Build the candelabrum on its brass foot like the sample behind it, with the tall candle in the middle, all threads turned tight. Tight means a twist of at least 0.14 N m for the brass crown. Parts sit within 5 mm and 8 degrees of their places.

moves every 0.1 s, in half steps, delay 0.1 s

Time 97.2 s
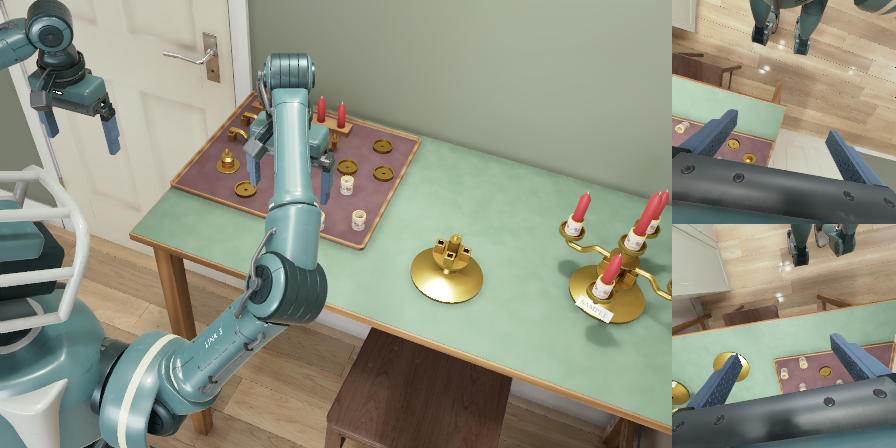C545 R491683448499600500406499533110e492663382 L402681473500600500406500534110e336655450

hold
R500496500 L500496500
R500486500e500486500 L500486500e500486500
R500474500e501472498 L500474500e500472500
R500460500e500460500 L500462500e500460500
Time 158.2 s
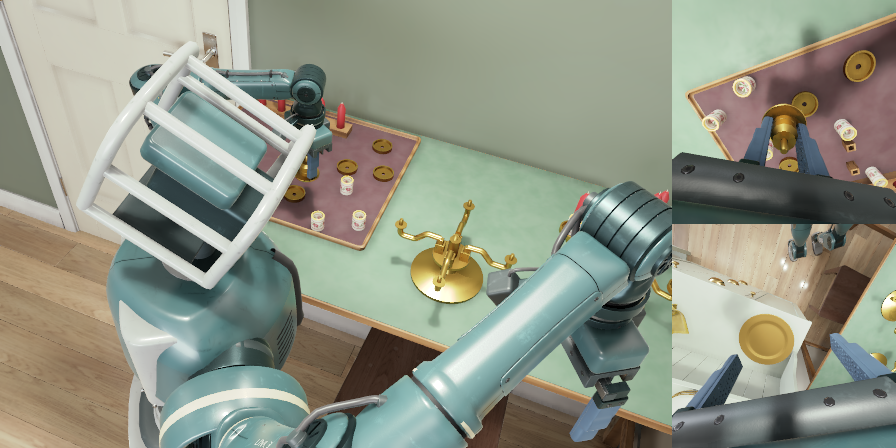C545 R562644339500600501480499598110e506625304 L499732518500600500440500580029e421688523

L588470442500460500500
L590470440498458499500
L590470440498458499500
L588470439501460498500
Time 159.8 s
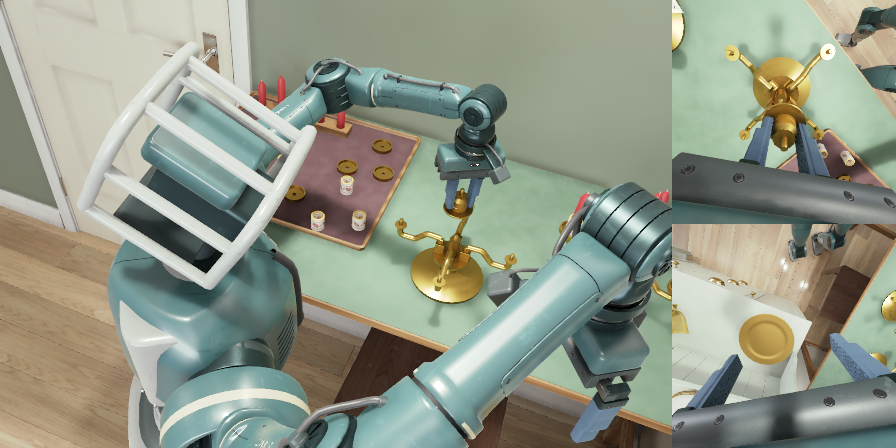C545 R562644339500600501480499598110e506625304 L569709471500600500401500485029e507674512

L504496498500498500500
hold
hold
L500512500
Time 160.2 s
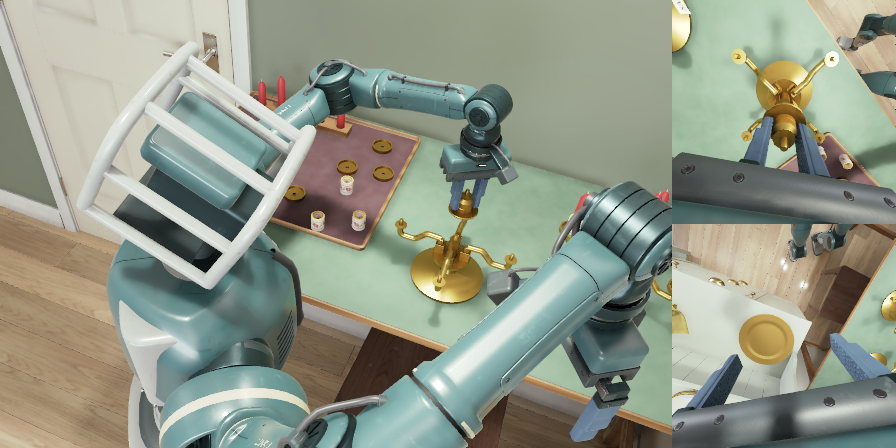C545 R562644339500600501480499598110e506625304 L570709471501600500402501482029e508673511

L500526500
L500546500
L500560500502500501500
L500562500
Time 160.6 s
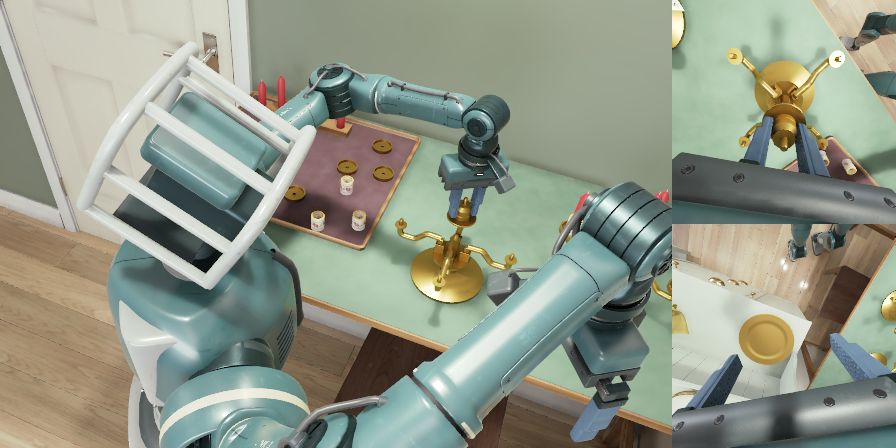C545 R562644339500600501480499598110e506625304 L570714470501600500402501482029e508676511

L500552500
L499536502
L500524500
L500518500
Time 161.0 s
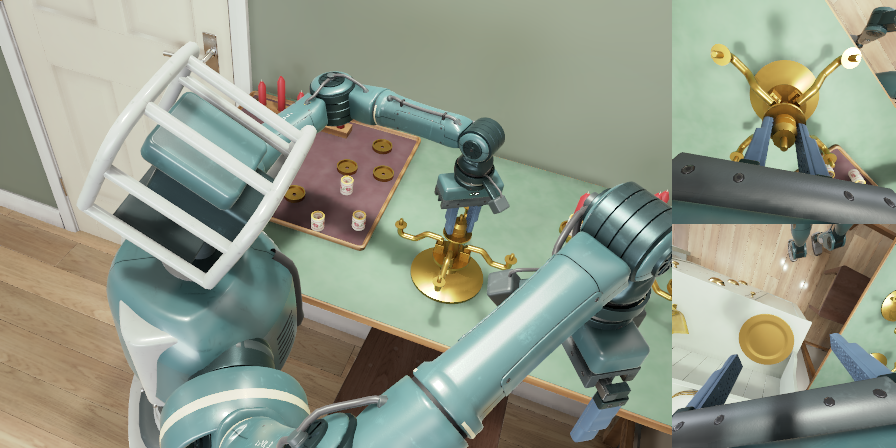C545 R562644339500600501480499598110e506625304 L570726471500600500402500482029e508681512

L500516500
hold
L500502500
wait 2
L502502501500528500500
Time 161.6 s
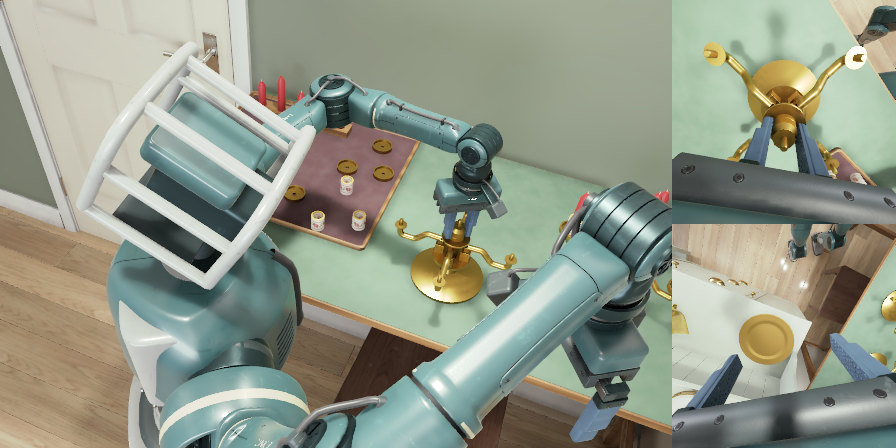C545 R562644339500600501480499598110e506625304 L570728470500600500402500482029e508682513

L502502501500558500500e500496500
L502502501500586500500
L500502500502602501500
L500500500502610501500
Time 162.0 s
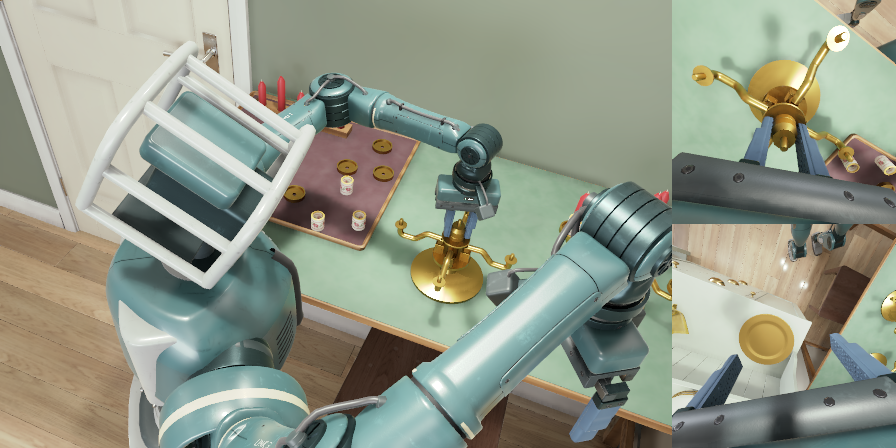C545 R562644339500600501480499598110e506625304 L570728470500600500402500518029e508682513

L500500500500610503500e501500498
L500500500500610503500
L500500500500612503500
L500500500500612503500e501498498
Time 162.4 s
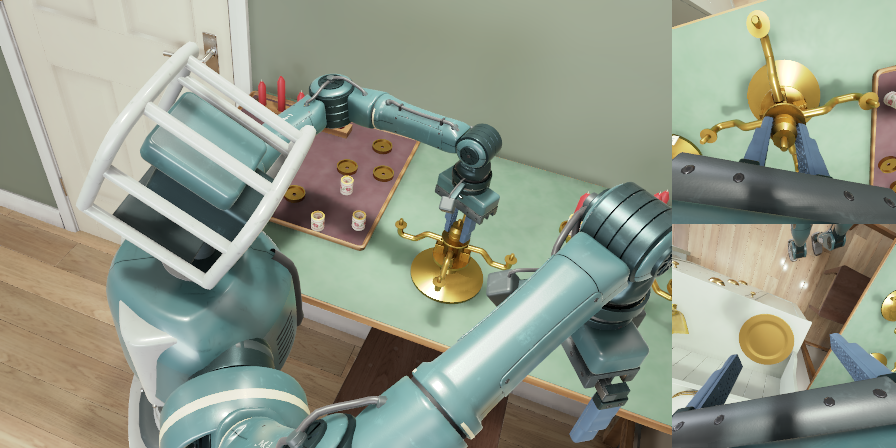C545 R562644339500600501480499598110e506625304 L570728470501600500443500582029e508683513

L500500500500612503500
L500500500502610501500
L500500500502610501500
L502500501502610501500e501496498
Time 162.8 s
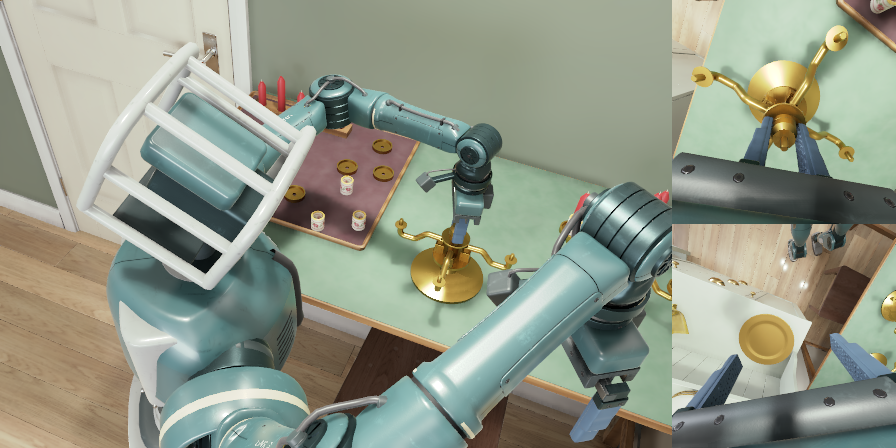C545 R562644339500600501480499598110e506625304 L570728470501600500510500599029e508683513

L502500501502612501500
L502500501502612501500
L502500501502610501500
L502500501502610501500
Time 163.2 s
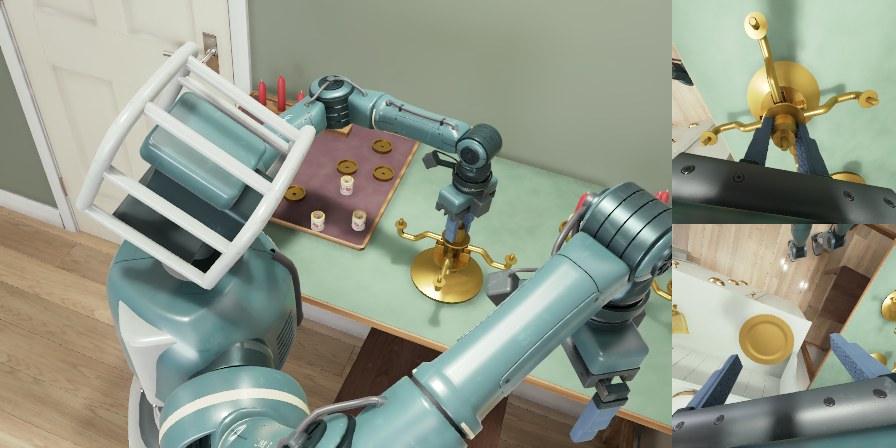C545 R562644339500600501480499598110e506625304 L570728470500600500584500554029e508683513

L502500501502610501500e501496498
L502500501502612501500
L502500501500612503500
L502500501500612503500
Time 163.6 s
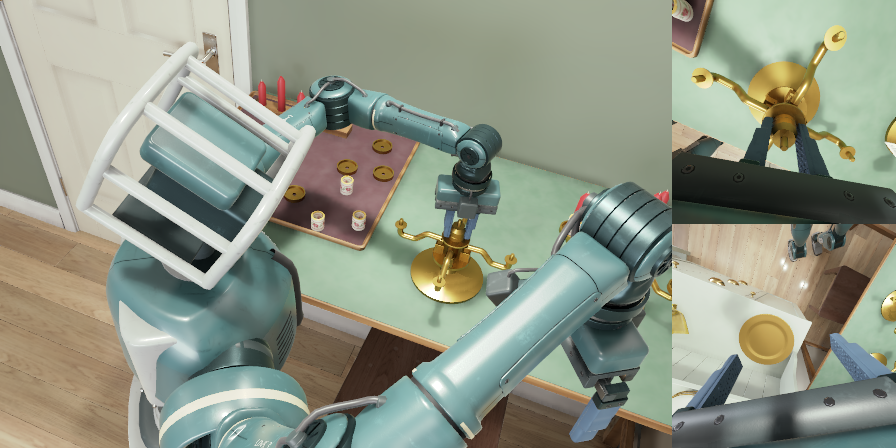C545 R562644339500600501480499598110e506625304 L570728470501600501598499479029e508683513

L502500501500610503500e501498498
L502500501502610501500
L502500501502610501500
L502500501502612501500
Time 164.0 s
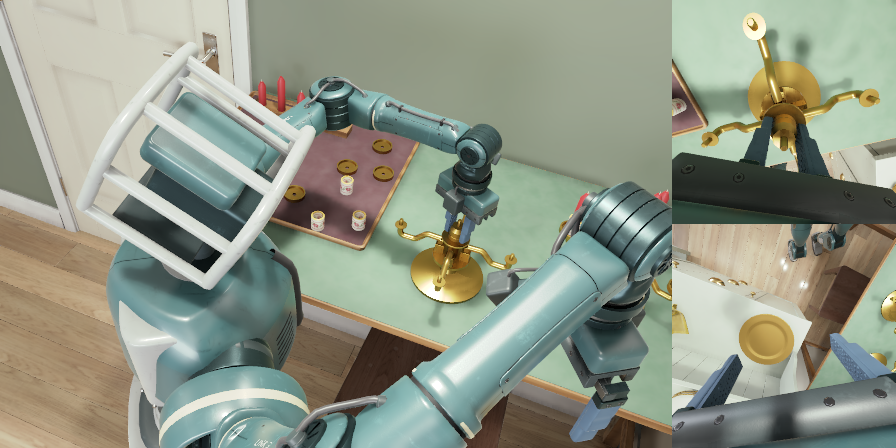C545 R562644339500600501480499598110e506625304 L570728470501600500553500415029e508684513

L502500501502608501500e501494498
L502500501502596501500
L502500501502576501500
L502500501502546501500
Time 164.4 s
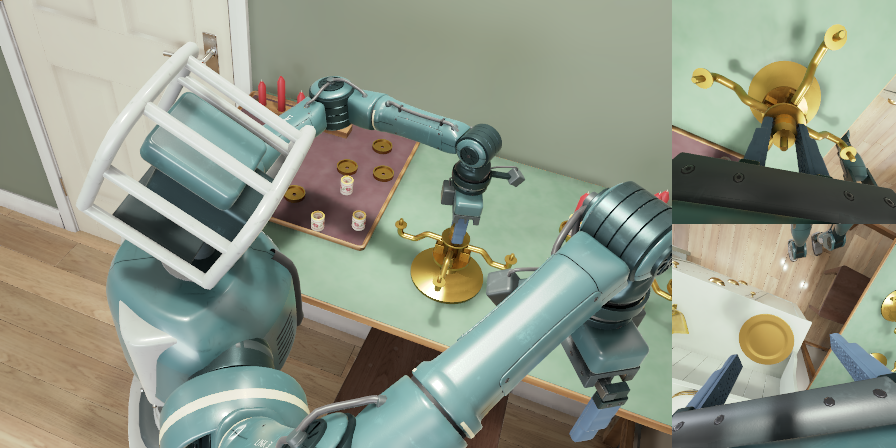C545 R562644339500600501480499598110e506625304 L570728470501600500481500402029e508684513

hold
hold
hold
L502500501502500501511
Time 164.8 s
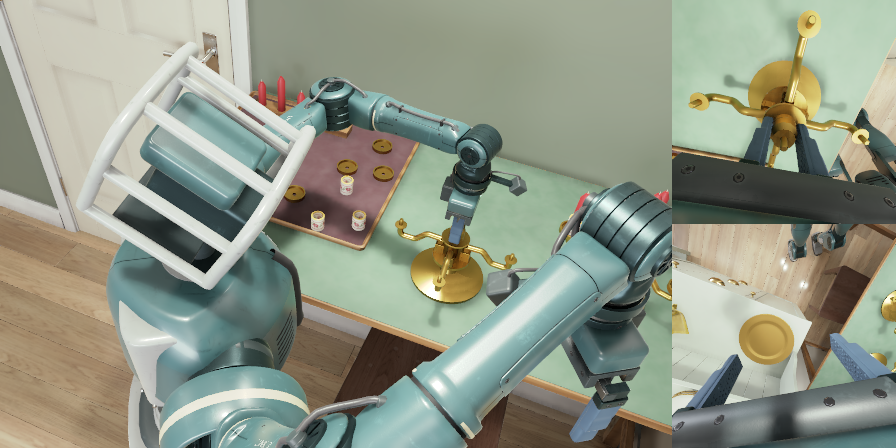C545 R562644339500600501480499598110e506625304 L570728470500600500461500408029e508684513

hold
hold
hold
L498500499501484498500
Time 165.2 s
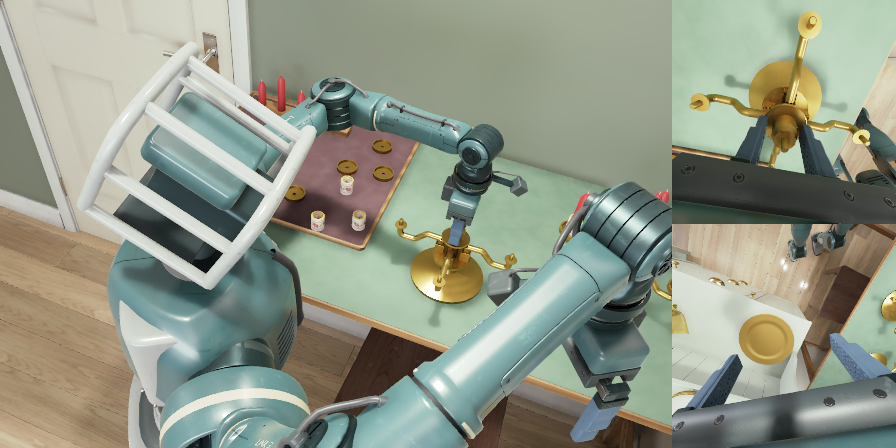C545 R562644339500600501480499598110e506625304 L570728471500600501461500408040e508684512

L498500499501456498500
L500500500500426497500
L502500501498404499500
L500500500498392499500e500494500
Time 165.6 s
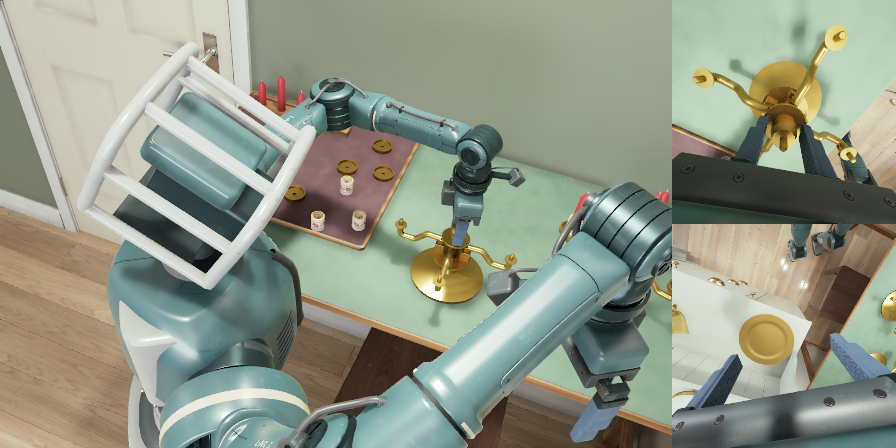C545 R562644339500600501480499598110e506625304 L570728470501600501497501400040e508684513

L500500500500388500500
L500500500501388498500
L500500500501388498500
L500500500501388498500e501496498
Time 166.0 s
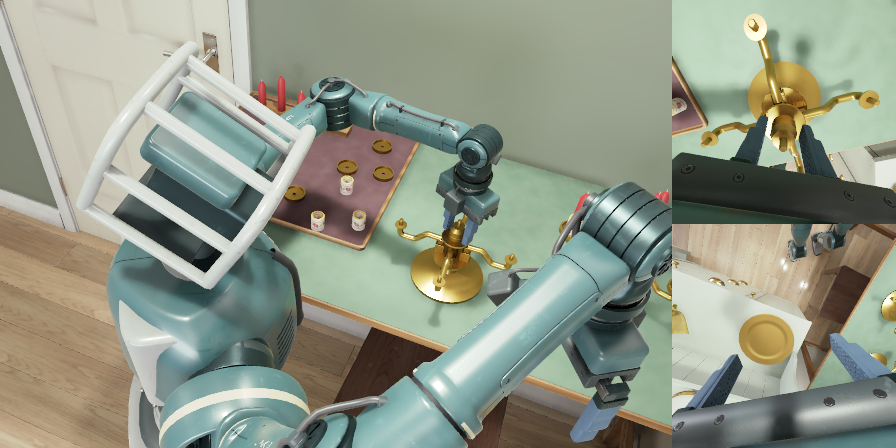C545 R562644339500600501480499598110e506625304 L570728471500600501562500421040e508684513

L500500500498388499500
L500500500498388499500
L500500500500388500500e501494498
L500500500501388498500
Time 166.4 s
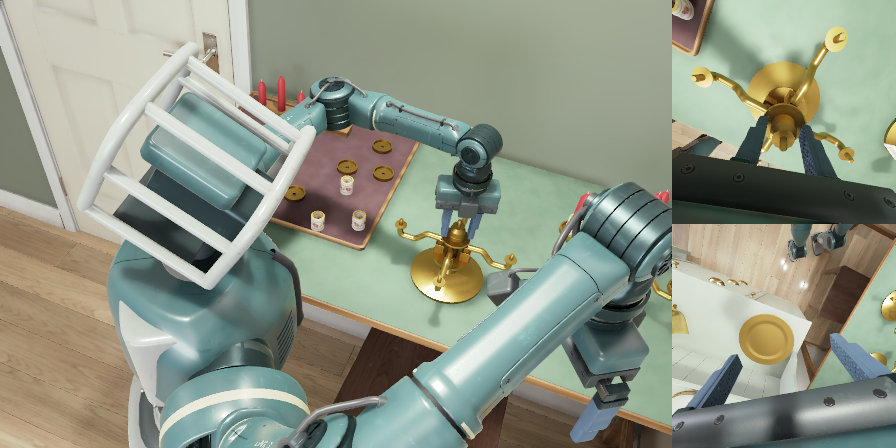C545 R562644339500600501480499598110e506625304 L570728471500600500600500500040e508684513

L500500500501386498500
L500500500500388497500
L500500500498388499500
L500500500500388500500e501494498
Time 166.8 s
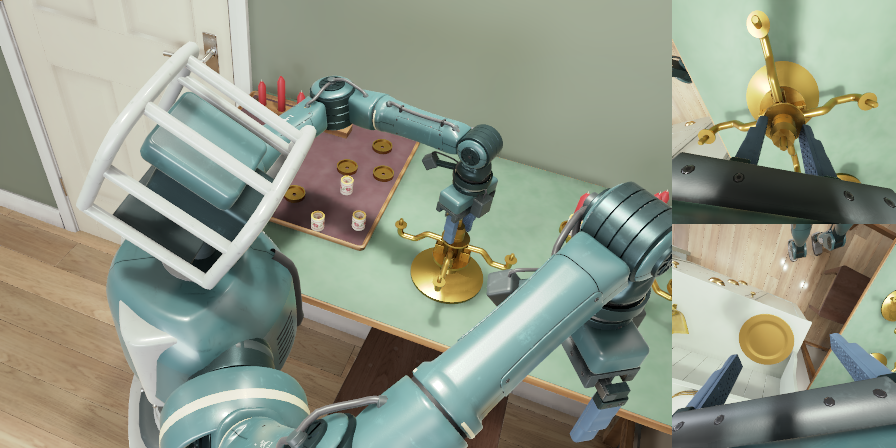C545 R562644339500600501480499598110e506625304 L570728470501600501569499572040e508683513

L500500500500388500500
L500500500501386498500
L500500500500388497500
L500500500500388497500e500496500
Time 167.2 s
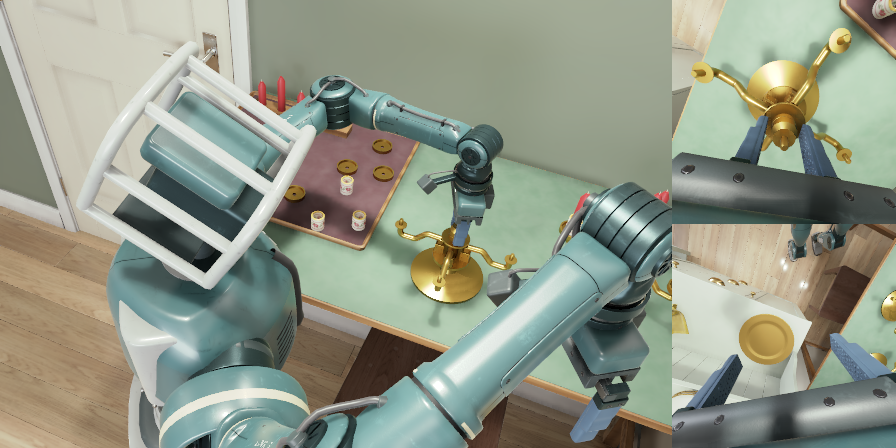C545 R562644339500600501480499598110e506625304 L570729471500600501495499600040e508683512

L500500500501388498500
L500500500500388500500
L500500500498388499500e500496500
L500500500500388497500
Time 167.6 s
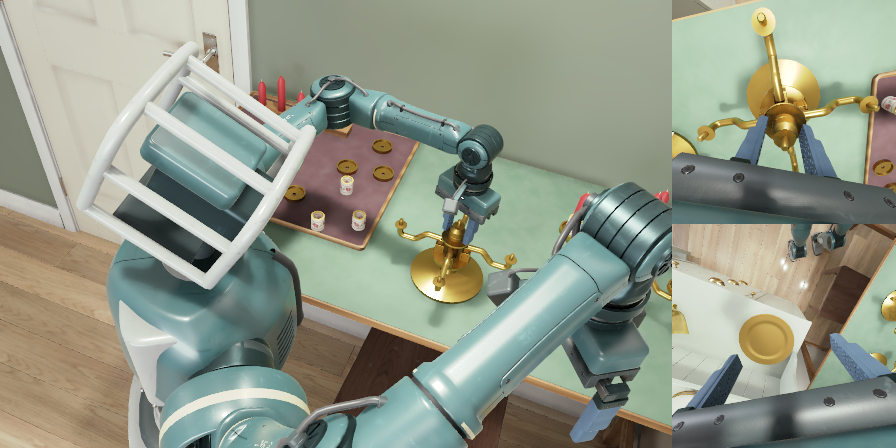C545 R562644339500600501480499598110e506625304 L570729470500600501425499566040e508683512

L500498500501388498500
L500500500500388500500
L500500500500386497500e500496500
L500502500500396497500
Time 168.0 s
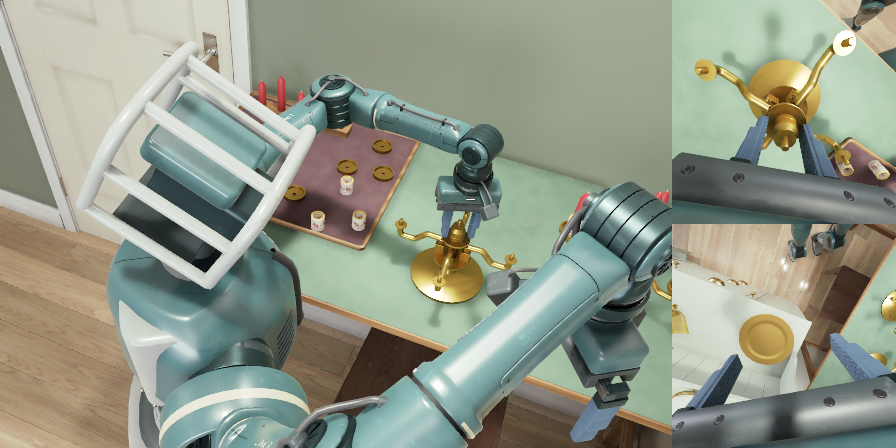C545 R562644339500600501480499598110e506625304 L570728470500600501400500492040e508682512

L500500500501412498500
L500500500500438500500
L500500500500470500500
hold
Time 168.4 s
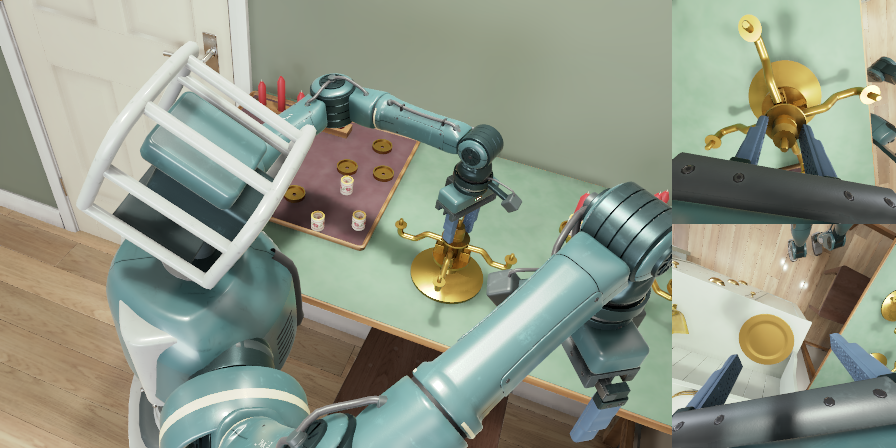C545 R562644339500600501480499598110e506625304 L570728470500600501420501440040e508682512

hold
L500500500500500500460
hold
hold
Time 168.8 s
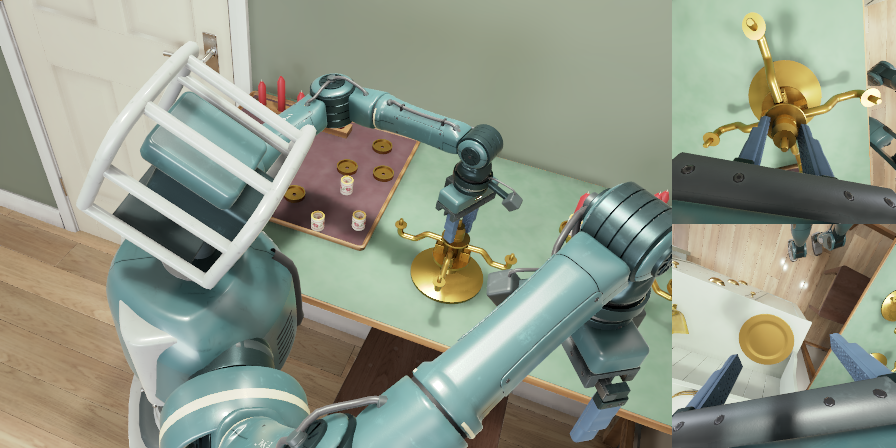C545 R562644339500600501480499598110e506625304 L570728470500600501420501439031e508682513

hold
hold
hold
L502500501500516500500
L502500501500544500500e500496500
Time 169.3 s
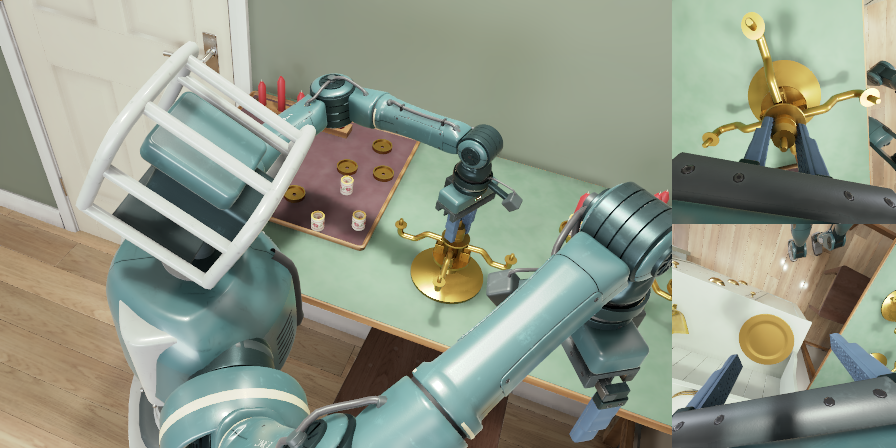C545 R562644339500600501480499598110e506625304 L570728470500600501420500440029e508682512

L502500501500574500500
L502500501500596500500
L502500501499608502500
L502500501500614503500e501500498
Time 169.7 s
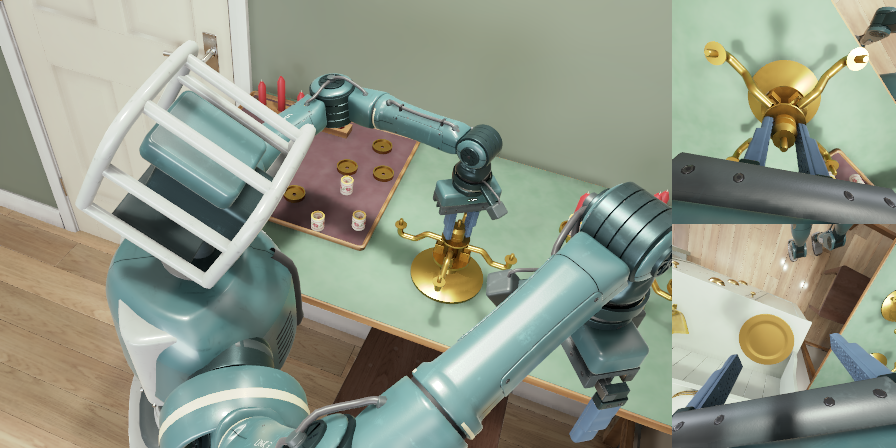C545 R562644339500600501480499598110e506625304 L570728470501600501400501491029e508682513

L502500501500614503500
L502500501500614503500
L502500501500614503500e501498498
L502500501502614501500
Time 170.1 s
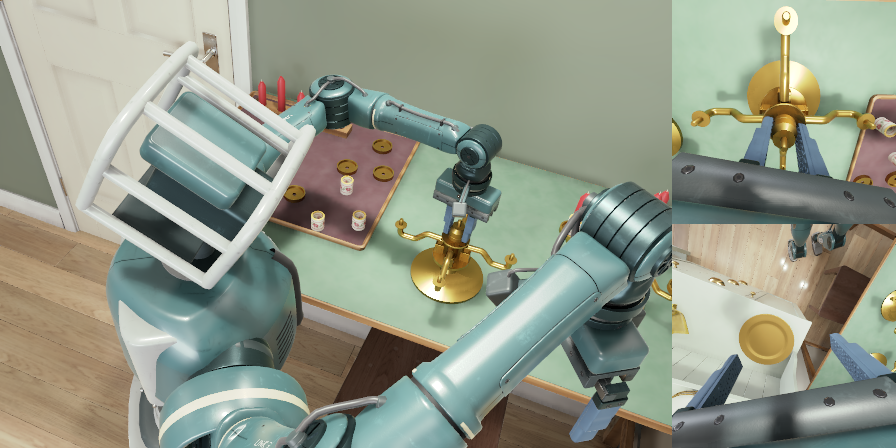C545 R562644339500600501480499598110e506625304 L570729470501600500418500558029e508683513

L502500501502614501500
L502500501502614501500
L502500501502614501500e501498498
L502498501502614501500
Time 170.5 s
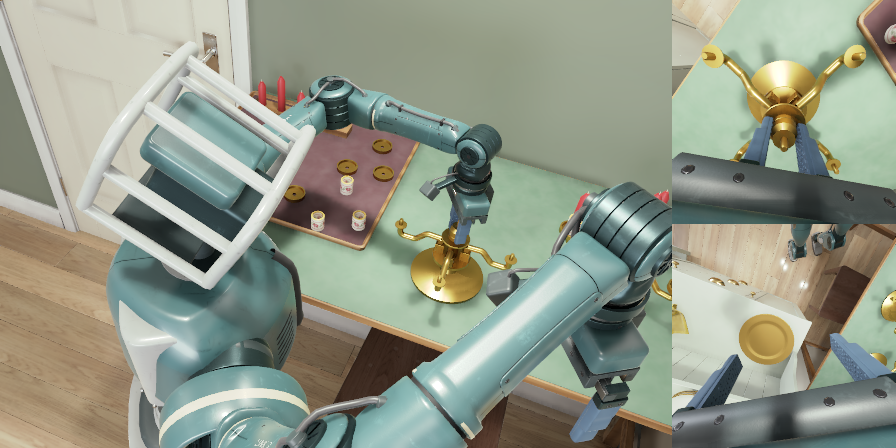C545 R562644339500600501480499598110e506625304 L570729470501600500485500599029e508683513

L502498501502614501500
L502498501502614501500
L502498501502614501500e501496498
L502498501502614501500
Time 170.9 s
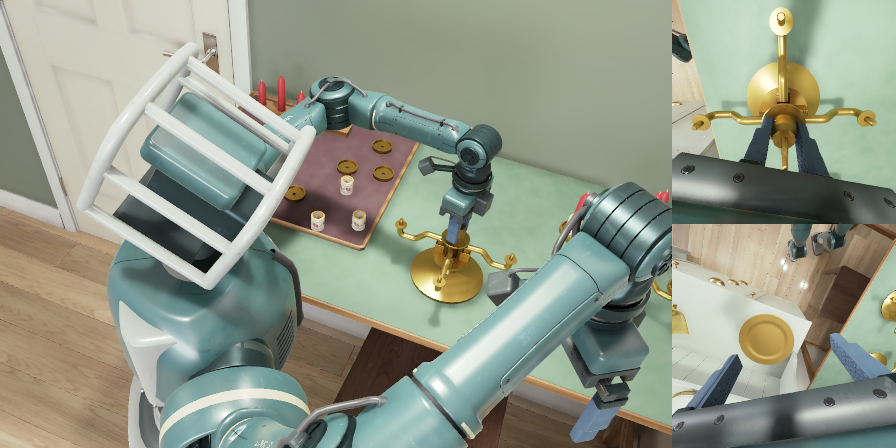C545 R562644339500600501480499598110e506625304 L570729470500600500568500573029e508684513

L502498501502614501500
L500498500499612502500
L500498500499612502500e500498500
L500498500500614503500
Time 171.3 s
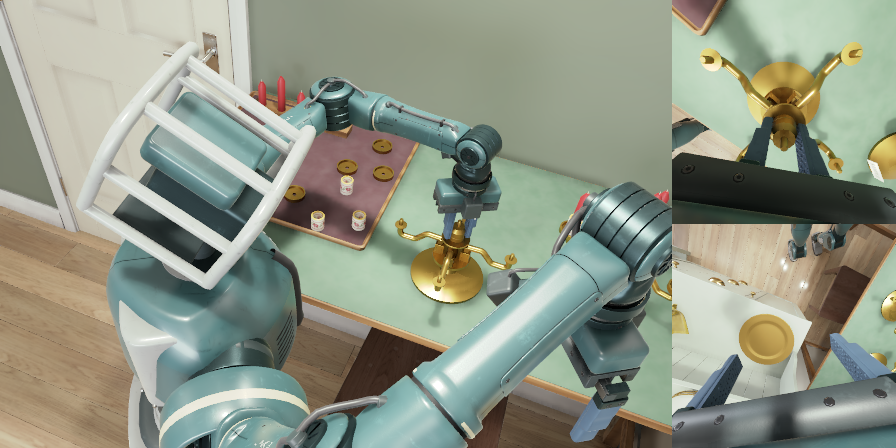C545 R562644339500600501480499598110e506625304 L570729471501600500600499501029e508684513

L500498500502614501500
L500498500500612503500
L500498500500612503500e501496498
L500498500502612501500
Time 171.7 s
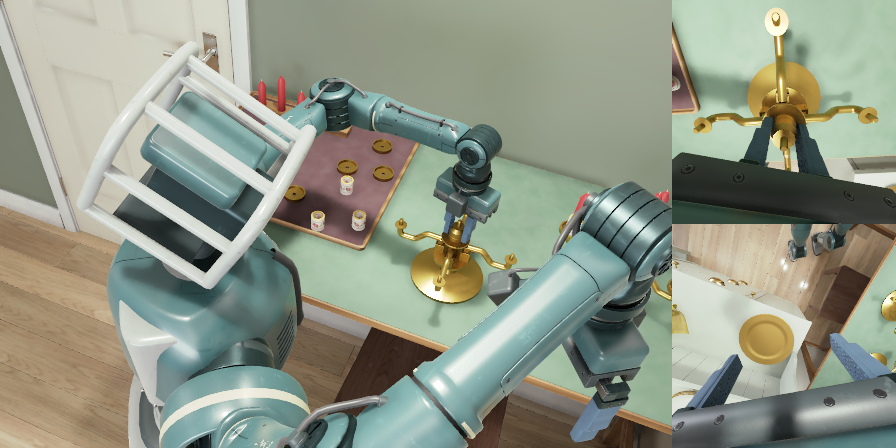C545 R562644339500600501480499598110e506625304 L570729470501600500576500436029e508684513

L500498500502614501500
L500498500502612501500
L500498500502604501500e501498498
L500498500502590501500
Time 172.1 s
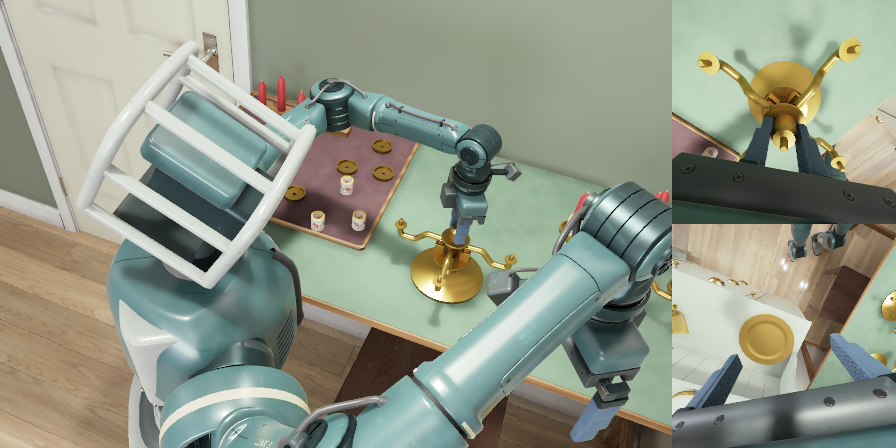C545 R562644339500600501480499598110e506625304 L570729470501600500497500400029e508685513

L500498500502562501500
L500498500502530501500
hold
hold
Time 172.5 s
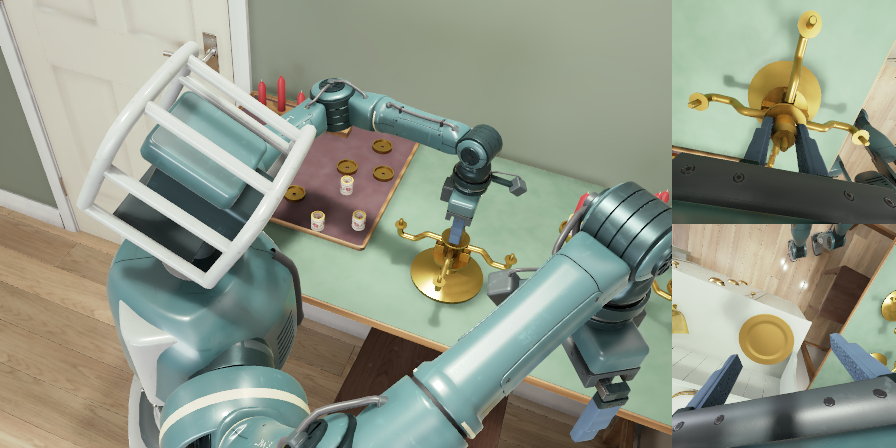C545 R562644339500600501480499598110e506625304 L570729470500600500461500408029e508685513

hold
hold
L500496500
hold
hold
L500496500501500498511
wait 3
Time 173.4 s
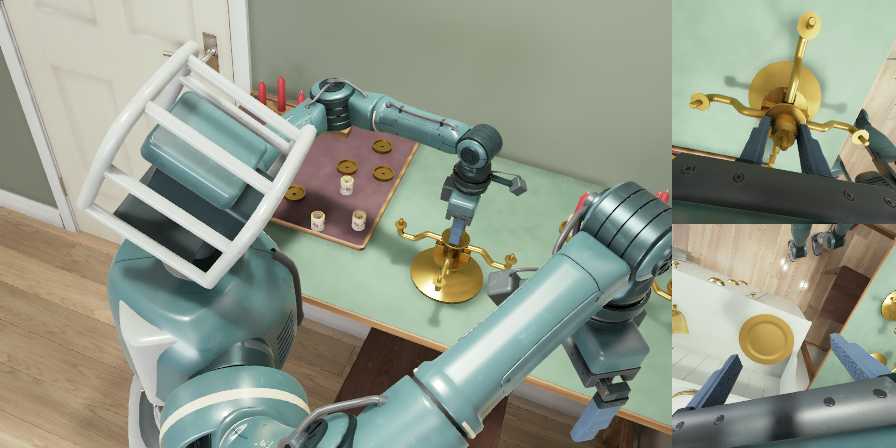C545 R562644339500600501480499598110e506625304 L570728470501600500461501408034e508684513

L500502500500484500500
L500502500500456500500
L500500500500428500500e501494498
L500500500500406500500
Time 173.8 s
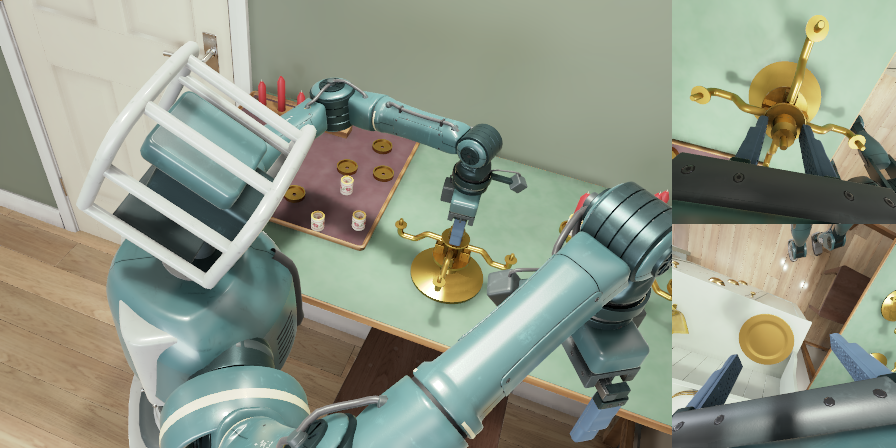C545 R562644339500600501480499598110e506625304 L570728470501600501474501403040e508684513

L500500500500392500500
L500500500500388500500
L500500500501388498500e500498500
L500500500500388497500
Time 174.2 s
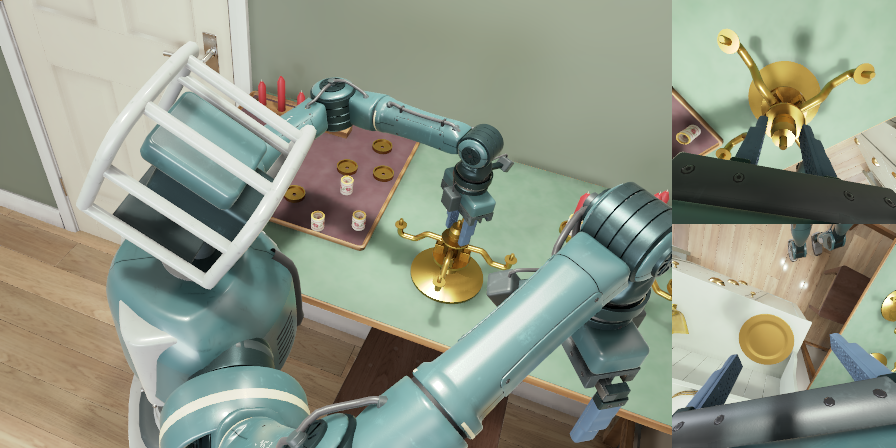C545 R562644339500600501480499598110e506625304 L570728470500600501545501411040e508684512

L499500502500388497500
L499500502501386498500e500498500
L500500500500388500500
L501500498500388500500e501494498
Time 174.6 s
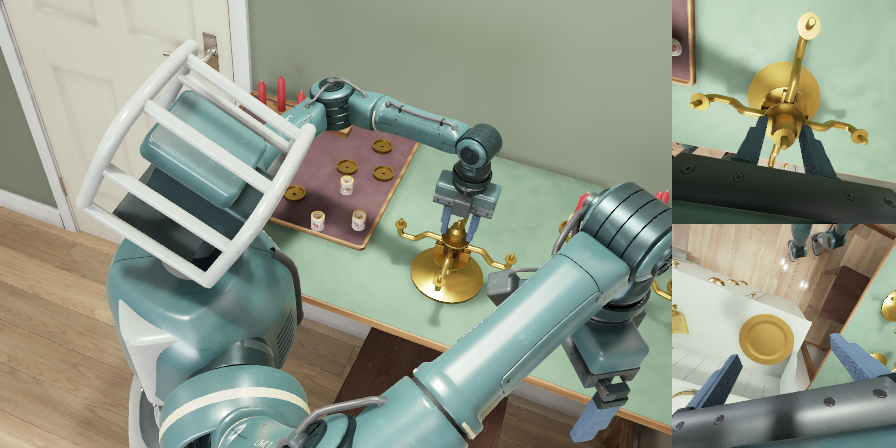C545 R562644339500600501480499598110e506624304 L570728471501600500592500461040e508684513

L500500500501388498500
L500500500501388498500
L500500500500388497500e500498500
L500500500500386497500
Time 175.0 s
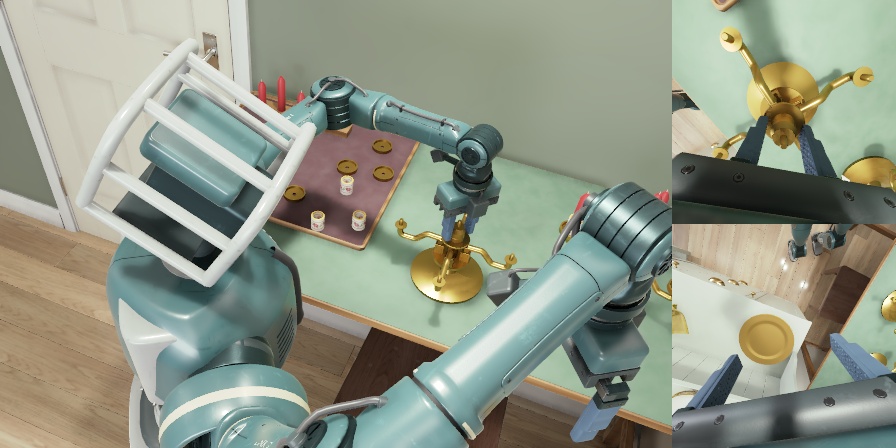C545 R562644339500600501480499598110e506624303 L570728470500600501588499548040e508683512

L500498500500388497500
L500500500498388499500e501496498
L500500500500388500500
L500500500500388500500
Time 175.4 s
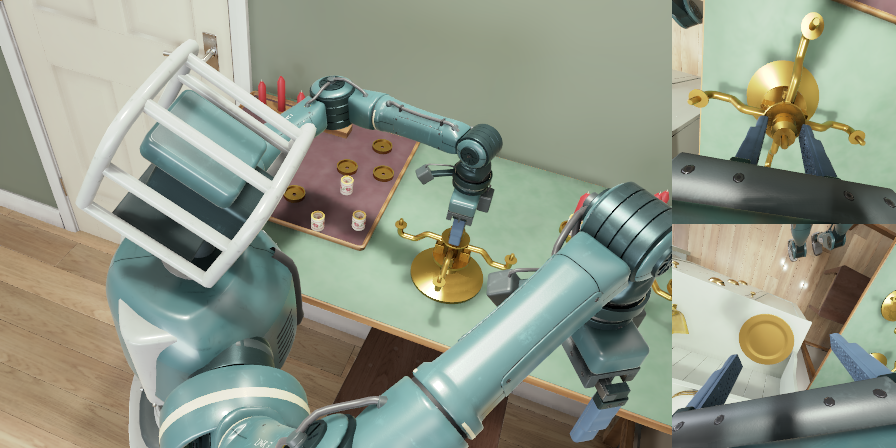C545 R562644339500600501480499598110e506625304 L570728470501600501535499594040e508683513

L500500500500388497500e500494500
L500500500500388497500
L500500500500386497500
L500500500500386500500
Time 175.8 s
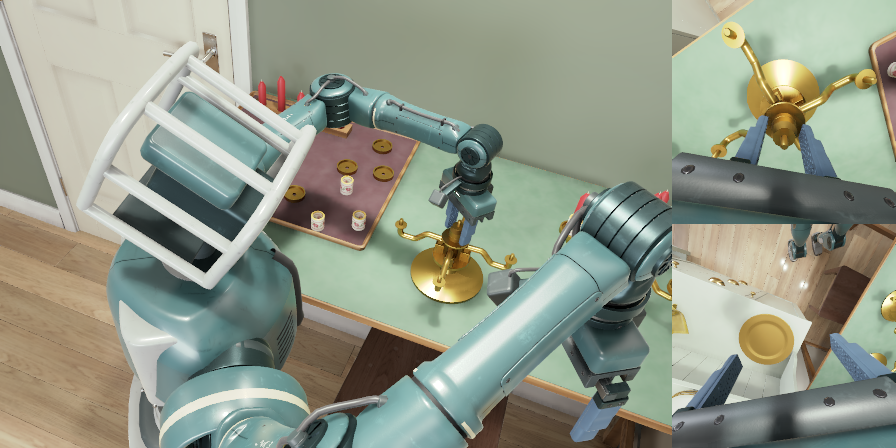C545 R562644339500600501480499598110e506625304 L570728471501600501448500586040e508682513

L500500500500388500500e501496498
L500500500500388497500
L500500500500388497500
L500500500500388497500
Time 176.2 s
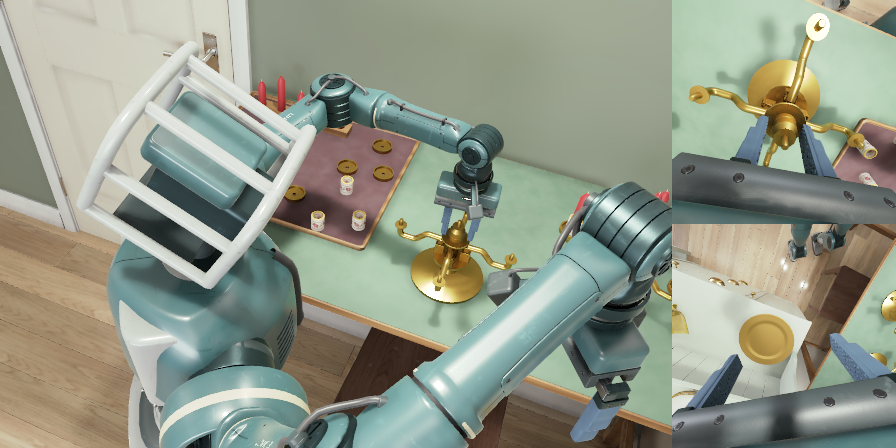C545 R562644339500600501480499598110e506625304 L570728470500600501402500522040e508682513

L500500500500396500500e501496498
L500500500500410500500
L500500500500438500500
L500500500500470500500
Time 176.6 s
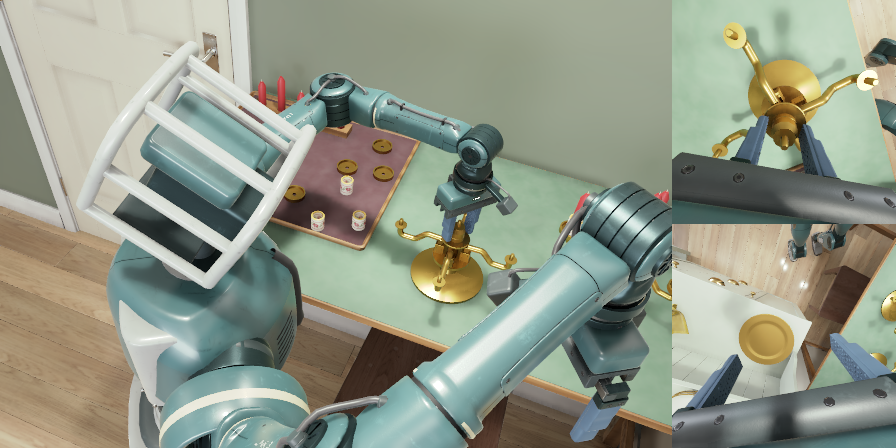C545 R562644339500600501480499598110e506625304 L570728470500600501413500450040e508682513

hold
hold
L500500500501502498460
hold
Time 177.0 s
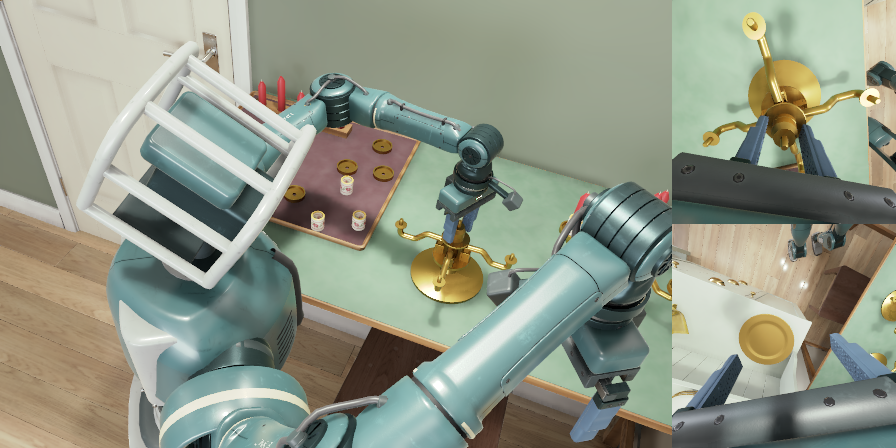C545 R562644339500600501480499598110e506625304 L570728470500600501421500439040e508682512

L500500500500500500500
hold
hold
hold
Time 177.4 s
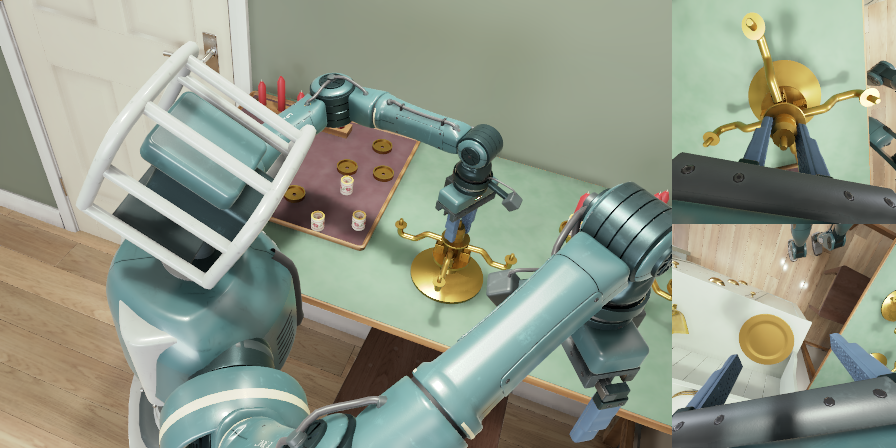C545 R562644339500600501480499598110e506625304 L570728470500600501420501440029e508682512

L500500500500516500500
L500500500500544500500
L500500500499574502500e500498500
L500500500499596502500
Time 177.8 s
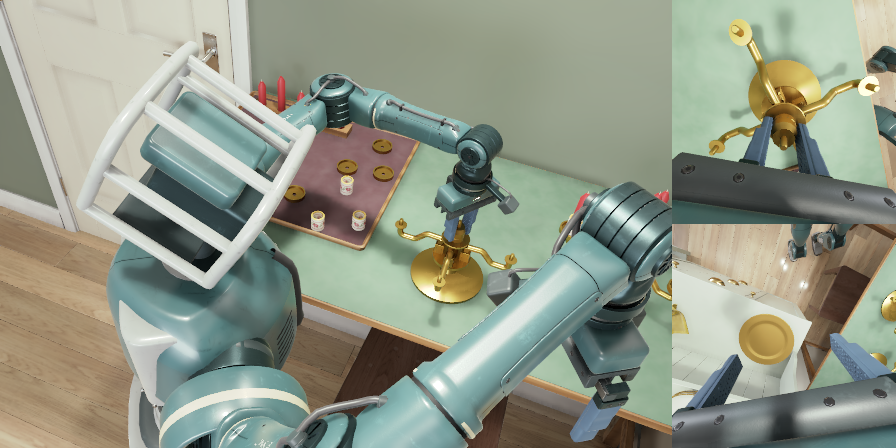C545 R562644339500600501480499598110e506625304 L570728470501600501410501457029e508682513

L500500500499606502500
L500500500500610503500
L500500500500614503500e501500498
L502500501500614503500
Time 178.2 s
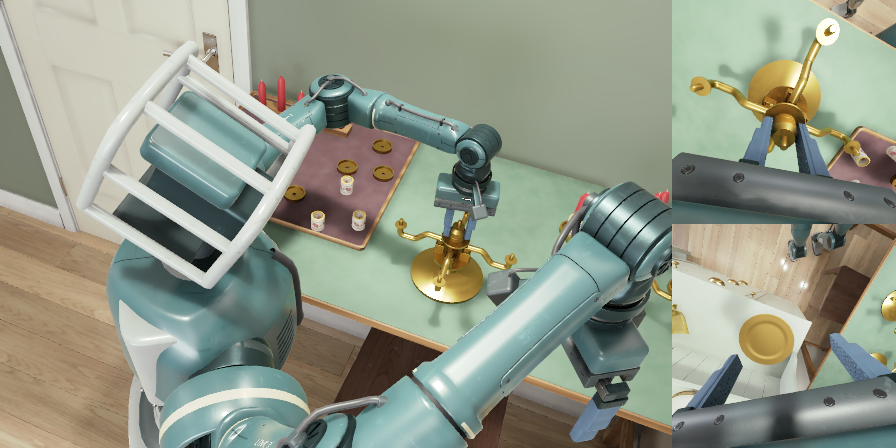C545 R562644339500600501480499598110e506625304 L570728470501600501402501521029e508683513

L502500501500612503500
L502500501500612503500e501498498
L502500501502612501500
L502500501502612501500
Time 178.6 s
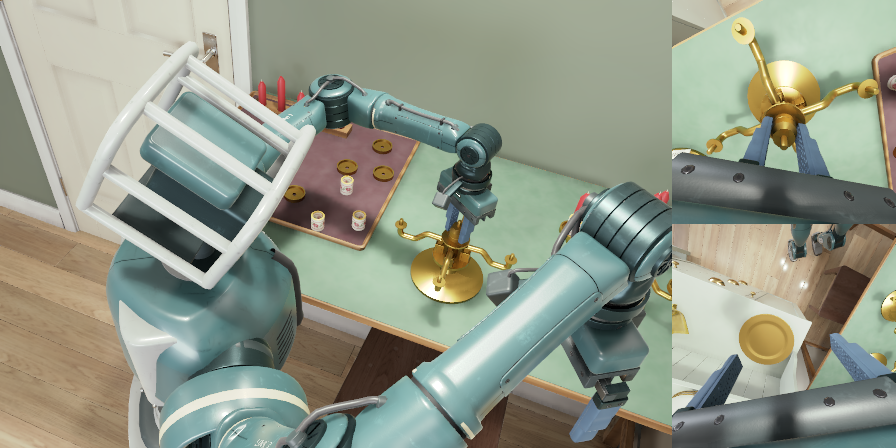C545 R562644339500600501480499598110e506625304 L570728470501600500448501585029e508683513

L502500501502612501500
L502498501502612501500e501498498
L502498501502614501500
L500498500502612501500
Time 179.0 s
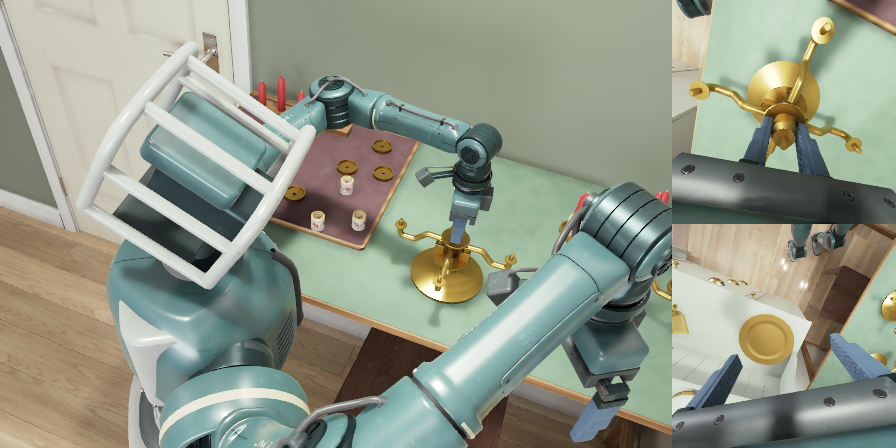C545 R562644339500600501480499598110e506625304 L570728470500600500535500594029e508683513

L500498500502612501500
L500498500500612500500e500498500
L500498500500612500500
L500498500502612501500
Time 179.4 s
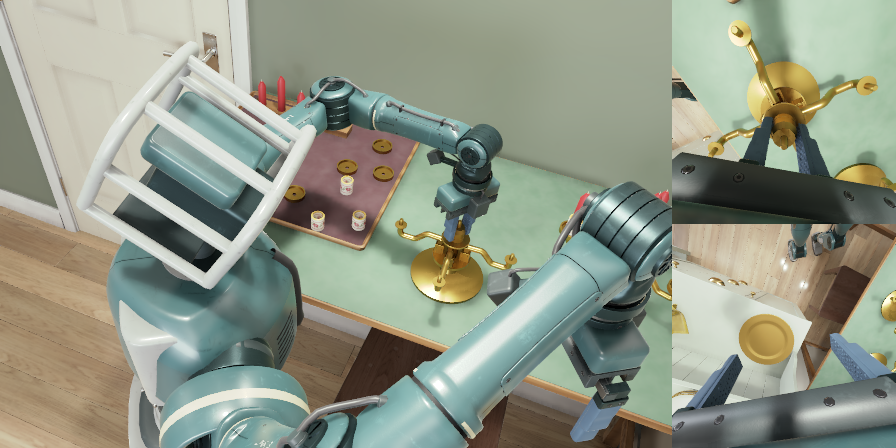C545 R562644339500600501480499598110e506625304 L570728470500600500592499540029e508684513

L500498500502614501500e501496498
L500498500500612503500
L500498500500612503500
L500498500500612503500
